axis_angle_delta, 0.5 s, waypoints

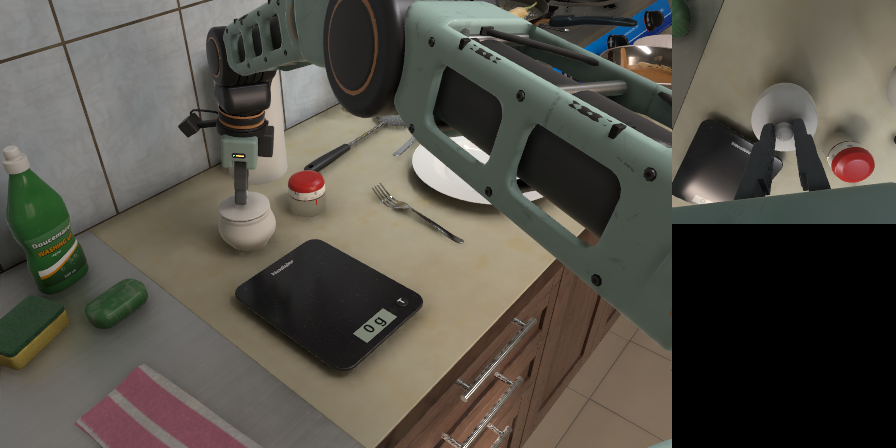R 400 -684 78, 14 0 -99, 0 -100 0, 18. Camera 261 66 579, 0 -80 -59, -100 3 -4

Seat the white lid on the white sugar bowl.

position: 0.0 0.0 -0.5; rotation: -0.71 -0.71 -0.06 0.2; gripper: 0.0
